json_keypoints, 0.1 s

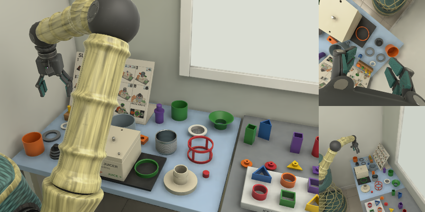R 629 139 309, 8 3 -100, -31 95 0, 86. Base. Camera -293 -594 926, 80 28 -53, 32 -95 -1
{"arm": {"points": [619.4, 136.0, 428.2, 645.6, 88.7, 308.6, 612.2, 189.3, 308.5]}, "base": [0.0, 0.0, 0.000]}

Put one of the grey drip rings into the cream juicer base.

{"arm": {"points": [624.0, 147.3, 400.4, 660.1, 110.5, 281.3, 615.4, 198.8, 281.6]}}
